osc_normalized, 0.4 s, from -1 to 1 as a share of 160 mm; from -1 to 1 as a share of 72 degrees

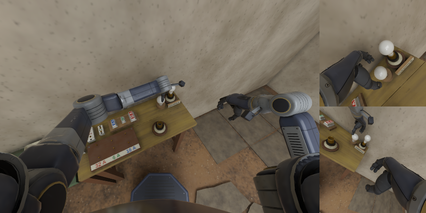R 408 -310 243, 0 0 -100, 91 42 0, 50, tips 15 14 124, 24 79 125, 6 79 126, -10 40 66, -21 39 60. L 612 -10 129, 0 1 -100, -99 -17 0, 74, tips 16 -2 124, 23 -91 126, 6 -92 125, -10 -40 66, -22 -39 59. Base. Head 0 55. Camera 105 -2 737, 56 0 -83, 0 -100 0

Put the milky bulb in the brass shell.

[0.000, 0.000, 0.000, 0.000, 0.000, 0.000, -0.42, 0.003, -0.157, -0.005, -0.044, 0.158, -0.008, -0.004, -0.218, -0.275, 0.000, 0.000, 0.000, 0.000, 0.000, 0.000, 0.000, 0.000, 0.000, 0.000, 0.000, 0.000, -0.55, 0.000, 0.000, 0.000, 0.000, 0.000, 0.000, 0.000, 0.000, 0.000, 0.000, 0.000, 0.000, 0.000, 0.000, 0.000, 0.000, 0.000, 0.000, 0.000, 0.000]
